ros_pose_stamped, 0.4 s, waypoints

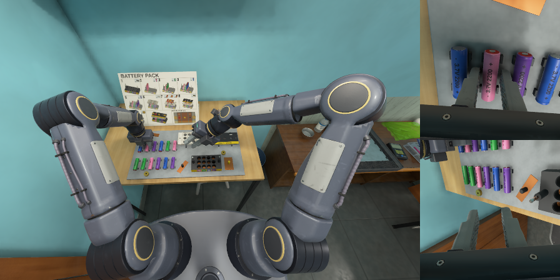R 430 71 186, -1 71 -71, 1 -71 -71, 29. L 530 326 22, 0 -1 -100, 1 -100 1, 26. Base. Camera 47 -1 742, 58 -2 -81, -3 -100 0
right_pose: {position: {x: 0.4302, y: 0.0705, z: 0.1861}, orientation: {x: -0.924, y: -0.007, z: 0.002, w: 0.383}}
right_gripper: {position: 0.0287}
left_pose: {position: {x: 0.5300, y: 0.3265, z: 0.0216}, orientation: {x: 1.000, y: 0.007, z: -0.001, w: 0.003}}
left_gripper: {position: 0.0256}
base: {forward: 0.0000, left: 0.0000, turn_left: 0.000}

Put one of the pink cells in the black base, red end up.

left_pose: {position: {x: 0.5300, y: 0.3263, z: 0.0217}, orientation: {x: 1.000, y: 0.007, z: 0.000, w: 0.003}}
left_gripper: {position: 0.0000}
base: {forward: -0.0001, left: -0.0001, turn_left: 0.000}
